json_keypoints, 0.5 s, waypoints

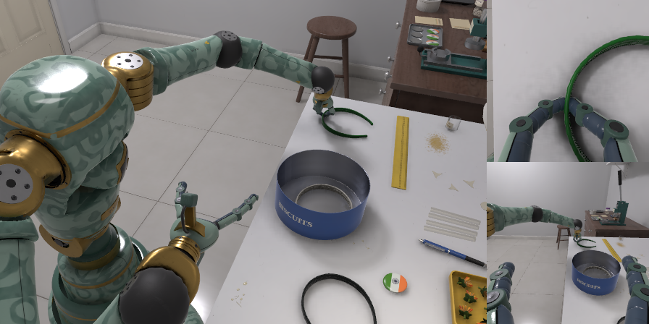R 362 -91 1051, -4 100 -7, 100 5 7, 83, tips 0 -50 96, 0 49 97. L 405 572 762, 6 46 -88, 99 -14 0, 0, tips 0 4 96, 0 -5 96. Camera 525 -439 1436, -26 71 -65, 94 34 0
{"right": {"points": [367.5, -210.2, 1059.6, 310.9, -93.0, 1047.7, 413.8, -88.1, 1054.5], "thumb": [0.0, -49.5, 96.4], "index": [0.0, 49.0, 96.9]}, "left": {"points": [397.2, 515.9, 868.0, 414.6, 570.2, 762.0, 394.8, 572.9, 762.0], "thumb": [0.0, 3.8, 95.9], "index": [0.0, -4.6, 96.2]}}

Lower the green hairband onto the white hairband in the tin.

{"right": {"points": [367.4, -210.6, 1059.5, 310.8, -93.4, 1047.7, 413.6, -88.5, 1054.5]}, "left": {"points": [396.4, 508.9, 922.2, 414.8, 563.1, 816.3, 395.0, 566.1, 816.3], "thumb": [0.0, -13.7, 84.0], "index": [0.0, 20.4, 77.3]}}
